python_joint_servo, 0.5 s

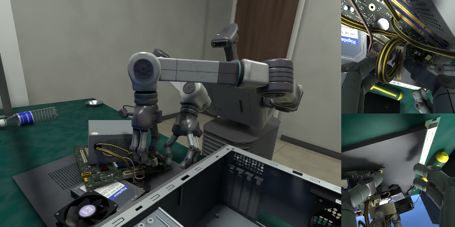R joints 141 2 -111 92 74 -51 9, 754 183 42, 55 30 -78, -12 95 28, 44, tips 0 -31 145, 12 30 147, -12 30 146. L joints 139 13 -108 57 109 -93 65, 837 150 76, 2 10 -100, -92 -39 -5, 15, tips 0 17 146, 12 -16 147, -12 -16 146. Torso joints 22. Camera 1114 528 355, -65 -70 -31, -74 67 5
right.servo_j([2.469, 0.038, -1.945, 1.603, 1.285, -0.897, 0.163])
right.gripper.move(0.044)
right.move_thumb(0.000, -0.031, 0.145)
right.move_index(0.012, 0.030, 0.147)
right.move_middle(-0.012, 0.030, 0.146)
left.servo_j([2.433, 0.223, -1.876, 1.002, 1.896, -1.630, 1.130])
left.gripper.move(0.015)
left.move_thumb(0.000, 0.017, 0.146)
left.move_index(0.012, -0.016, 0.147)
left.move_middle(-0.012, -0.016, 0.146)
torso.move(0.022)

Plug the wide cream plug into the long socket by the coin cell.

right.servo_j([2.464, 0.039, -1.947, 1.602, 1.282, -0.890, 0.165])
right.gripper.move(0.048)
right.move_thumb(0.000, -0.034, 0.147)
left.servo_j([2.336, 0.000, -1.801, 0.484, 1.934, -1.830, 0.896])
left.gripper.move(0.016)
left.move_thumb(0.000, 0.016, 0.146)
left.move_middle(-0.012, -0.016, 0.147)
